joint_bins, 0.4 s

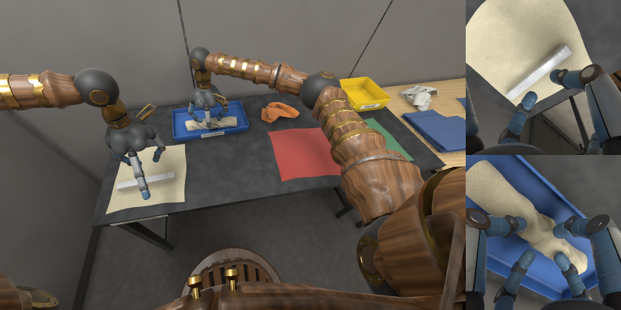R joints 19 82 -87 78 82 -91 -29, 766 -9 51, 0 0 -100, 4 100 0, 66, tips 0 -47 176, 33 0 173, 0 39 173, -33 0 173. L joints 59 105 -95 132 -82 76 -11, 508 225 131, -1 0 -100, 14 -99 0, 36, tips 0 28 179, 146 0 157, 0 -28 179, -146 0 157. Torso joints 268. Base. Head -10 54. Camera 109 -11 653, 58 -10 -81, -17 -99 0

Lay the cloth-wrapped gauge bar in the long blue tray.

127 127 128 128 128 128 128 118 128 117 132 151 128 135 128 148 134 104 128 135 128 128 128 128 128 128 128 48 128 128 128 128 128 128 128 128 128 128 128 128 128 128 128 128 128 128
